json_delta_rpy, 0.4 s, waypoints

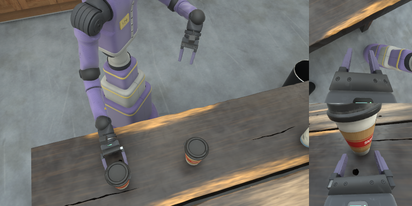R 310 -473 813, 73 -62 -28, -64 -77 0, 67. L 350 33 946, 11 -63 -77, -99 -17 1, 40. Camera 590 -650 1746, -27 45 -85, 87 49 -1

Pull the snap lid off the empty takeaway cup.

{"right": {"position": {"x": 32.9, "y": -28.1, "z": -5.3}}, "left": {"position": {"x": 0.4, "y": -0.5, "z": -0.1}}}
